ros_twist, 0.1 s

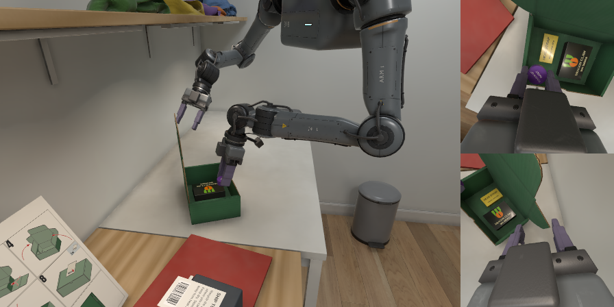R 432 -166 242, 52 34 -79, 79 -53 30, 58. L 361 88 132, 29 -1 -96, -4 -100 0, 38. Base. Camera 553 844 582, -25 -87 -42, -96 28 -3

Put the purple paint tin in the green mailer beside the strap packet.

right_twist: {linear: {x: 0.103, y: 0.097, z: 0.073}, angular: {x: -0.39, y: -0.35, z: 1.22}}
right_gripper: {position: 0.058}
left_twist: {linear: {x: -0.019, y: -0.092, z: -0.223}, angular: {x: 0.00, y: 0.00, z: 0.00}}
left_gripper: {position: 0.036}
cmd_vel: {linear: {x: 0.000, y: 0.000}, angular: {z: 0.00}}
